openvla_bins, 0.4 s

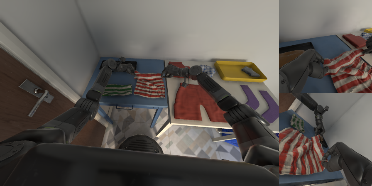R 181 -131 717, -34 20 92, -79 -58 -17, 0, tips 15 38 124, 19 52 125, 7 45 62, -11 43 55, -22 42 51. L -33 -149 753, 64 59 49, -25 76 -60, 0, tips 14 -44 122, 17 -53 124, 7 -45 62, -10 -43 56, -22 -42 51. Base. Head 5 55. Camera 1373, 0 -54 -84

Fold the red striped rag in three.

125 142 129 128 128 128 0 128 128 128 128 128 128 128 128 128 128 128 128 128 128 128 135 133 130 128 128 128 0 128 128 128 128 128 128 128 128 128 128 128 128 128 128 128 128 128 128 128 128
